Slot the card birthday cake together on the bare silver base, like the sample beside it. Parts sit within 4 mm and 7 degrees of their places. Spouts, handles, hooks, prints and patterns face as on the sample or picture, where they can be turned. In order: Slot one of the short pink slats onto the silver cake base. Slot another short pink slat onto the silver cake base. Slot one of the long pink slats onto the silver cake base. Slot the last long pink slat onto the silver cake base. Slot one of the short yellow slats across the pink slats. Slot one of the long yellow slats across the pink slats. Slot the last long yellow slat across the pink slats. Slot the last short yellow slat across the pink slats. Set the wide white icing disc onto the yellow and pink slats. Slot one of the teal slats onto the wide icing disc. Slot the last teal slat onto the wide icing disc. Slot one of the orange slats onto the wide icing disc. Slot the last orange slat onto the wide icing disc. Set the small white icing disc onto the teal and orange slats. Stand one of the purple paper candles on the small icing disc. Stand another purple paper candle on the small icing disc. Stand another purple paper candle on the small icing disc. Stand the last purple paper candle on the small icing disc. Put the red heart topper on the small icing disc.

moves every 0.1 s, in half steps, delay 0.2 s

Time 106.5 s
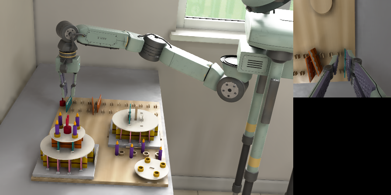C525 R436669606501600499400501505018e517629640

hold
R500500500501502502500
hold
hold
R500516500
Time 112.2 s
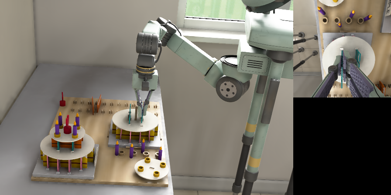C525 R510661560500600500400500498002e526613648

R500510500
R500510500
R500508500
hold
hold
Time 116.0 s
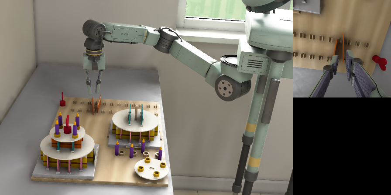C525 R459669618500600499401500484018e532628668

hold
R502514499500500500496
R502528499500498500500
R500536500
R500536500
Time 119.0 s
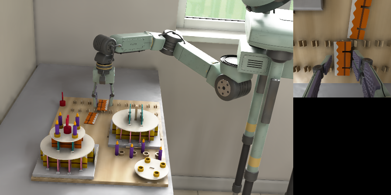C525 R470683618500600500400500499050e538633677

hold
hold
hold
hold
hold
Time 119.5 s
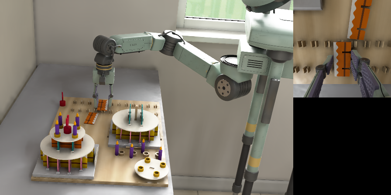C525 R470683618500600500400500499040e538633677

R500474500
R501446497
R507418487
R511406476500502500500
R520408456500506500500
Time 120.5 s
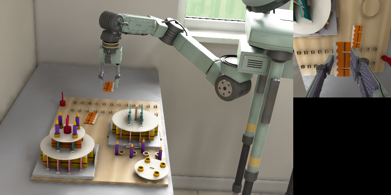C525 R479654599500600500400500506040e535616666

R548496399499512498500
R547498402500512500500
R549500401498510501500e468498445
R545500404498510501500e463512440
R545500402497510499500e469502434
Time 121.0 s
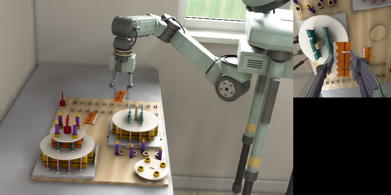C525 R491653575500600501401500515040e531611655

R548498399499510498500e475492426
R548498399500512500500e469506420
R547500402498512501500e471510419
R547500402498510501500
R549500401498510501500
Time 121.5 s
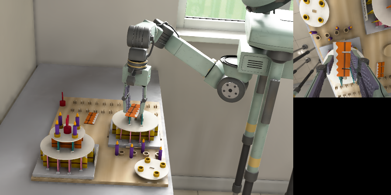C525 R505653545500600500403500526040e521613631

R547508402498510501500e484514409
R544518405500510500500e484526409
R539530417499510498500
R536538428498508501500
R526546448498506501500
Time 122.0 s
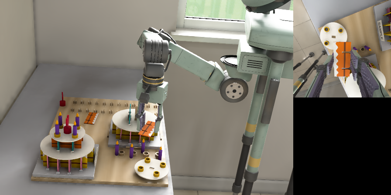C525 R517656519500600501406500535040e518614607

R518554459498504501500
R511560474
R508562485498502501500
R504554492
R501540497
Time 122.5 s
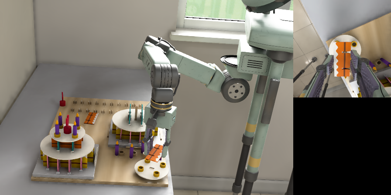C525 R522671509500600500408500539040e517620599

R500522500
hold
hold
hold
R499504498
R499510498500502500500
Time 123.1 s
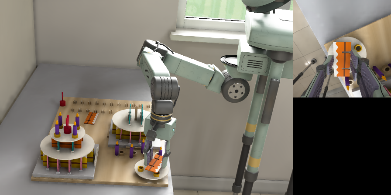C525 R522677509500600500408500539040e516622599

R499514498
R500512500500502500507
R500508500
hold
hold
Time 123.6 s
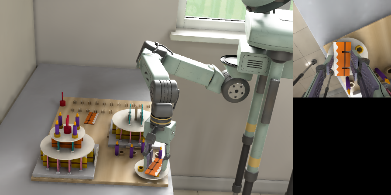C525 R522679509500600500408500540047e515623599

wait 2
R506496500506500513500
R514494498513500527494
R520492496517500534500e523470453
R518492497515500535482e517490448
R516494497515500533500e518490450
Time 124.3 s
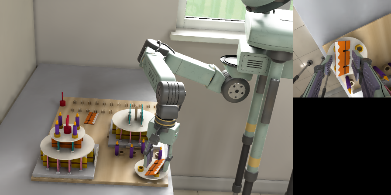C525 R524679508487599506409485540044e519618593

R515494495515500533479
R511494496515498535500
R508496500515498533500
R504498501508500520500
R502498499
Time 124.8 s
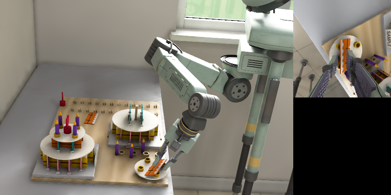C525 R528677508459589518418455536017e524614582

hold
hold
hold
R498504501
R496506501
R496508501
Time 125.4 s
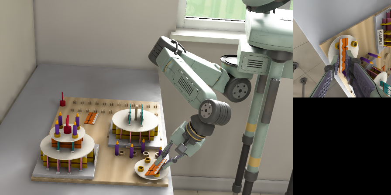C525 R528677508451585521422447534014e526613579

R496508501
R497508503
R497506503
hold
hold
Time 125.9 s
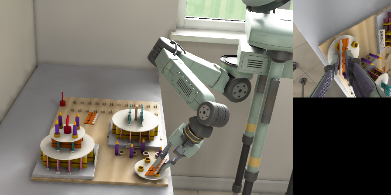C525 R527679508451585521422447534014e526614579

hold
R494494502499500498500
R490490503498500494500
R489490504497500490500
R489490505495500489495
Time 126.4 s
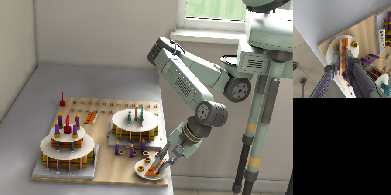C525 R526678509453586520421449534014e525613581

R489494505493500485500
R491496505493500483500
R490496503492500482500
R489494504492500480500
R487494506491500478500
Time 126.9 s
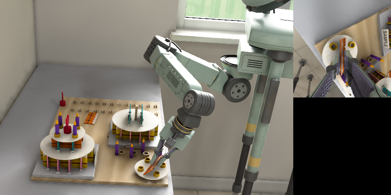C525 R523676510465593515415462537009e521615588

R485494507490500476500
R485496507490500476500
R485498507488500474500
R485500507487500473500
R483498507487500473500
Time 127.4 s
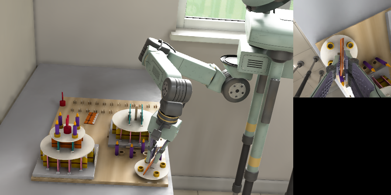C525 R520675511484599507410483539009e518619595

R490500503493500483500
hold
hold
R500500500500500500500
hold
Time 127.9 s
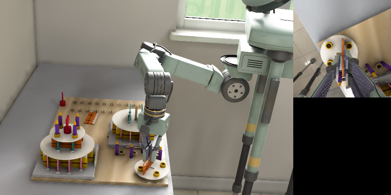C525 R518675512500600500408500540009e514625602

hold
hold
hold
hold
hold
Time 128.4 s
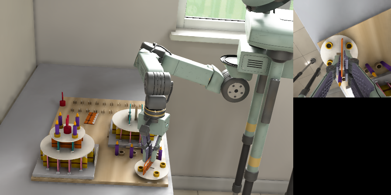C525 R518675512500600500408500540009e514625602

hold
hold
hold
hold
hold
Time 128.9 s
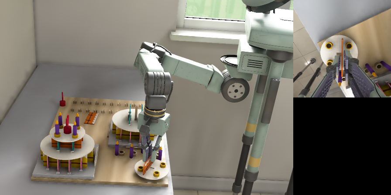C525 R518675512500600500408500540009e514625602

hold
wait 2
R496500493
R491498486
R490498482
R491498484
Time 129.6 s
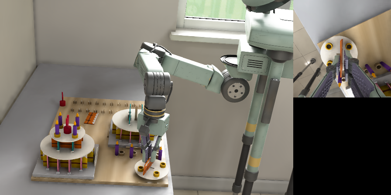C525 R517675511500600500408500540009e514625601

hold
hold
R498500501500500500500
R498500501500500500491
R500500500
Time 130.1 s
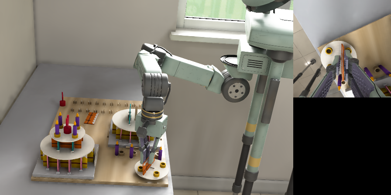C525 R515674509500600500408500540009e515625598

hold
hold
hold
hold
hold
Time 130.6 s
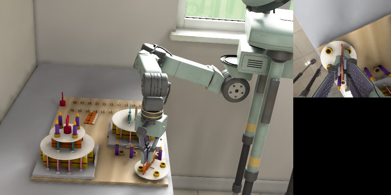C525 R516674509500600500408500540002e515625598

hold
hold
hold
R500478500
R499452504500502500500
R495432523500512500500
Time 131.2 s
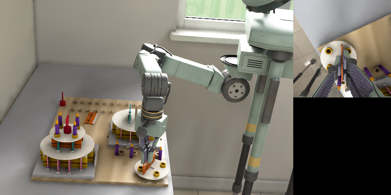C525 R515673509500600500408500540002e515625598

R490424543500522500500
R486430561502530499500
R484444570502534499500
R483460572502536499500
R485468572500536500500
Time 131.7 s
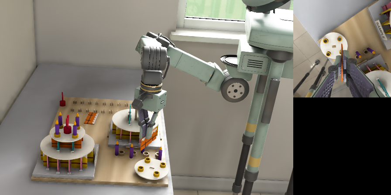C525 R513656519500600500417500555002e517617605

R485470572500536500500
R483474572501536497500
R483476574501538497500e515490562
R483478572502536499500
R482480571500536500500
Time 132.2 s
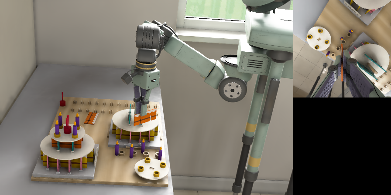C525 R508647541500600500443500582002e521610627

R483480572500536500500
R485484572502536499500
R483488572502536499500
R484498570500534500500
R485506567500532500500
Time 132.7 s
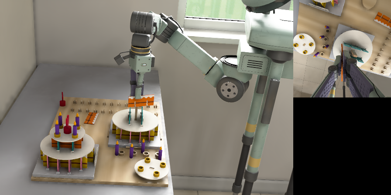C525 R504642561500600500474500597002e528607644

R486522557502528499500
R488536543502522499500
R494540527500514500500
R497532511500506500500
R501518502
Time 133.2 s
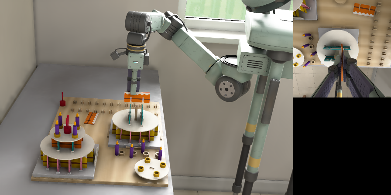C525 R500648574500600500497500600002e533608654

hold
hold
hold
R499502498
R499506498503500501500
R499510498
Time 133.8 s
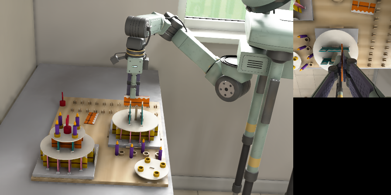C525 R500651574500600500498500600002e533610656

R500510500502500499500
R500510500
R500510500
R500512500
R500514500
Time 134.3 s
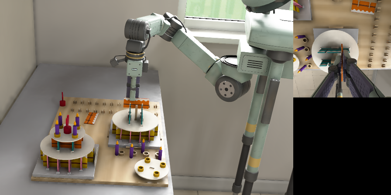C525 R500654574500600502498498600002e532610656

R500514500e495512504
R500512500
R500514500
R500514500
R500514500
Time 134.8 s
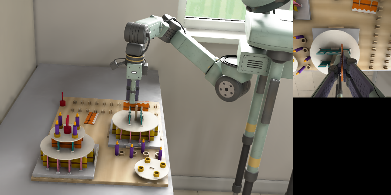C525 R500657574500600502498498600002e531612656

R500514500
R500512500
R500512500
R502512499
hold
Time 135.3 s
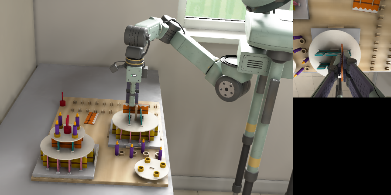C525 R500660574500600502498498600002e531613657

hold
hold
R500500500
hold
hold
hold
R500500500500500500525
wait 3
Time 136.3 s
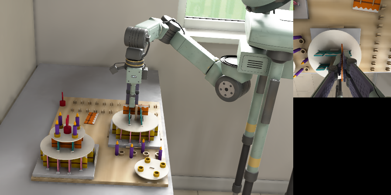C525 R500660574500600502498498600007e531613657

hold
hold
R500496500
R500488500
R501482496
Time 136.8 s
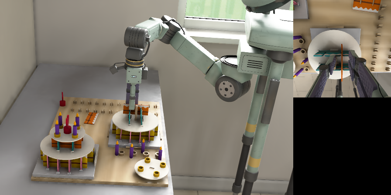C525 R500660574500600502498498600031e531613657

R501484483
R505492475e481512479
R511498476e478522482
R516502483e484516490
R518502492e495506497
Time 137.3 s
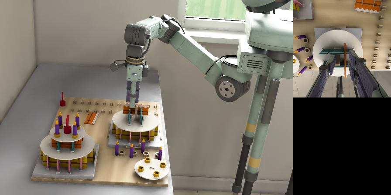C525 R501657570500600502498498600031e528614653

R516506497
R508510500
R503512501
R501514502
R500518500
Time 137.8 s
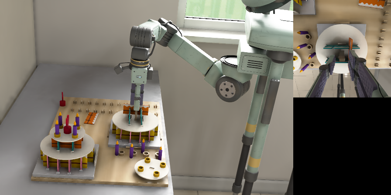C525 R504658569500600502498498600031e528615653

R500518500
R502516499
R502514499
hold
hold
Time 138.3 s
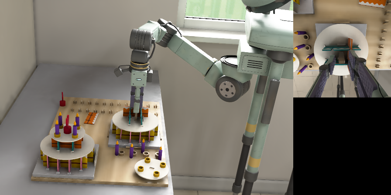C525 R505660569500600502498498600031e527616653

hold
hold
R497484499
R494460500498498501500
R487446506498488501500
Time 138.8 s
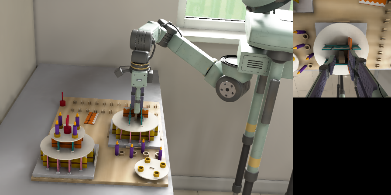C525 R505660569500600502498498600031e527616653

R478450515500476500519
R469474520500468500500
R463498522500466500500
R461512523500464500500
R460518525500462500500
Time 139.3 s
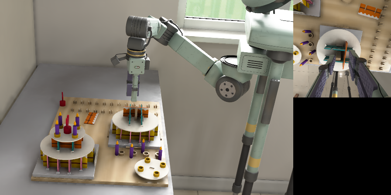C525 R499650572500600501480499598038e527616653

R462522525500462500500
R462524525500462500500e497520511
R461526523500462500500e504506511
R461526523500462500500e502512512
R462526525500462500500e497522509
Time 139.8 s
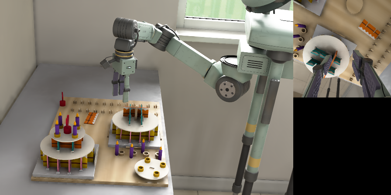C525 R488655579500600501447499585050e526621656

R460528525500462500500e497524509
R461528523500464500500e505504511
R461526523501462502500e507498510
R462524525501462502500
R463526522500462500500
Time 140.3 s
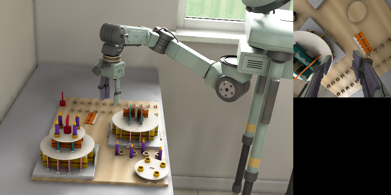C525 R478663585500600501421500561050e526625657

R461528523500462500500
R461528523500462500500
R463526524500464500500e498508501
R463526524500464500500e499496498
R471518520500472500500e499496498
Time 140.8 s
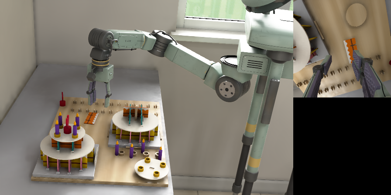C525 R468669591500600501405500533050e524630658

R480514510498480501500
R489508505501488502500
R497502503501496502500
hold
R500500500
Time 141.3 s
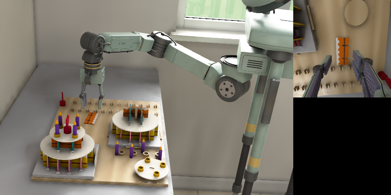C525 R461674595500600500400500509050e524630657

R500504500
R500516500
R499530498
R499536498
R500534500
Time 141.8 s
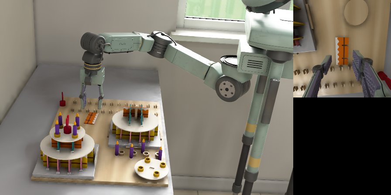C525 R461675595500600500400500510050e524631658

R500532500
R500530500
R502524499
R500514500
R500506500
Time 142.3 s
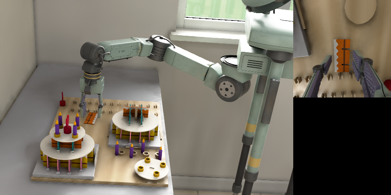C525 R461684595500600500400500510050e524635659

hold
R500500500500500500488
hold
hold
hold
